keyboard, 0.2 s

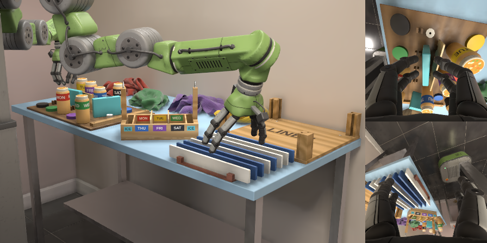R 132 375 1151, -16 94 31, -89 0 -46, 126, tips 18 -74 147, 18 74 147, -18 74 147, -18 -74 147. L -529 409 2114, 7 100 -6, 61 0 79, 31, tips 18 23 146, 18 -23 147, -18 -23 146, -18 23 147. Base. Camera 532, 0 27 96, 100 0 0

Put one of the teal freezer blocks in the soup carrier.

L> f2 s1
